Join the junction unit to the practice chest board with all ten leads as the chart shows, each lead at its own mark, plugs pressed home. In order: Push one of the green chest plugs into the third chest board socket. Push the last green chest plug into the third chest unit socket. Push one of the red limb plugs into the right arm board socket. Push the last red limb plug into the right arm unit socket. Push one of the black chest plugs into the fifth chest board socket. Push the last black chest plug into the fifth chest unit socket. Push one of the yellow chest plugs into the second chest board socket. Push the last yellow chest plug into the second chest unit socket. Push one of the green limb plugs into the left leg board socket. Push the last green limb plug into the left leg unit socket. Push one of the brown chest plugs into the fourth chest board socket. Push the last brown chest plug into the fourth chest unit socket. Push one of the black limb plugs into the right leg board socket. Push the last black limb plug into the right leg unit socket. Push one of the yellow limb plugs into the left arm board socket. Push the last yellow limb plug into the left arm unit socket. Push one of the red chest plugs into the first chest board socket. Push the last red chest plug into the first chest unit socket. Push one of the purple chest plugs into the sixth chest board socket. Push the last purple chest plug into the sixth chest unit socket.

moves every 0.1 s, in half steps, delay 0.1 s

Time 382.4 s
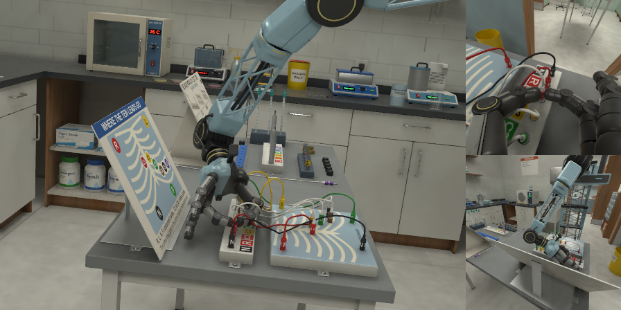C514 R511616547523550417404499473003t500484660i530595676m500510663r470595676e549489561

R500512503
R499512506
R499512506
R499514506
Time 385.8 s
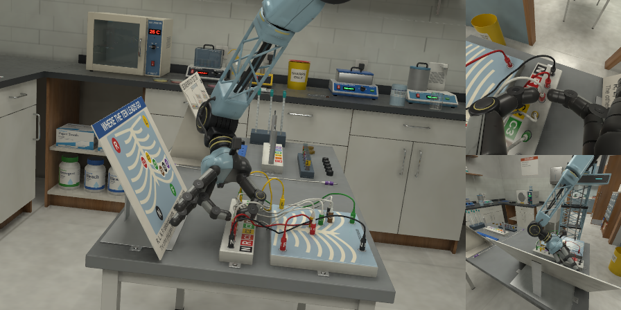C514 R511613546522563425404501473009t500482658i530624657m500515660r470625657e548477550

Rt500504500m500495500
Rt500504500m500495500
Rt500504499m500495500
Rt500500499m500499499
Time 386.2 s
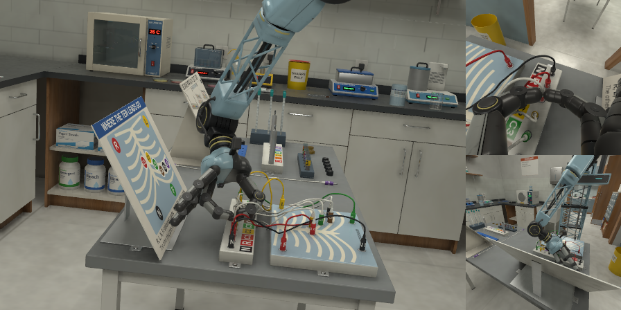C514 R511613546522563425404501473001t500486658i530624657m500510660r470625657e548477550

Rt500504497i500497502m500494496r500497502
Rt500505497i500495505m500493496r500495505
R500504500t500504498i500494505m500494497r500494505
R502508499i500495504m500493497r500495504
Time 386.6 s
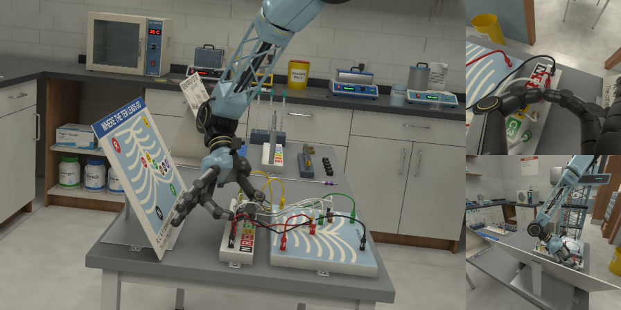C514 R511613546522563425404501473000t500486658i530622659m500510660r470622659e548477550

R502514499t500505497i500496503r500496503
R500518497i500497502m500492496r500496503
R500518497t500506497i500497502m500491495
R502518496i500497502m500490494r500497502
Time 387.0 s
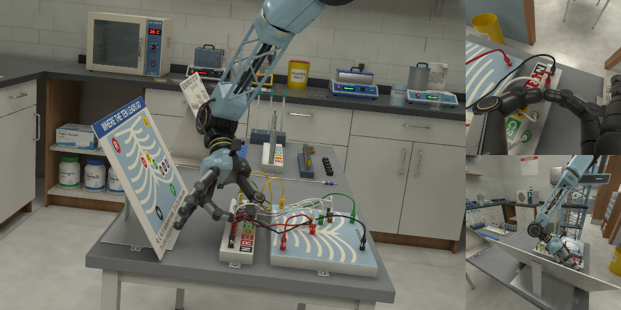C514 R511614546522563425404501473000t500486657i530616664m500510660r470617663e548478550

R502512499i500497502m500489494r500497502
R501514502
Rt500507496i500497502m500488493r500498502
R500514503
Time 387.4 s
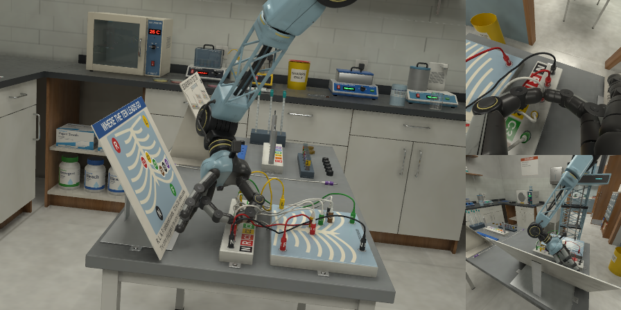C514 R511615546522563425404501473000t500486657i530613666m500510660r470613666e548479550

Rt500508496i500497502m500486492r500497502
Rt500509496r500499501
Ri500498502m500485492r500499500
Rt500510495i500498502m500484491r500499501
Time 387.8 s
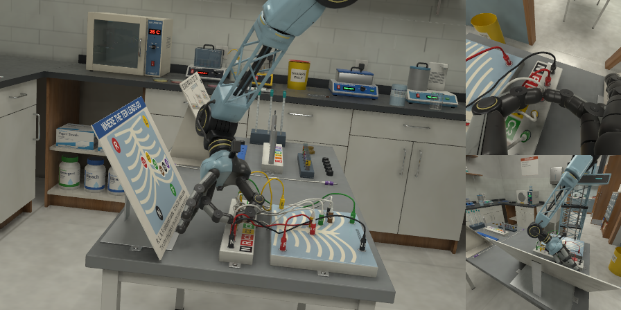C514 R511615547522563425404501473000t500486657i530610668m500510660r470611668e548480551

hold
R501510502t500509496i500499500m500486492r500501499
R501506502t500501498i500507495m500496496r500506495
R503498500t500492501i500514490m500508499r500511492
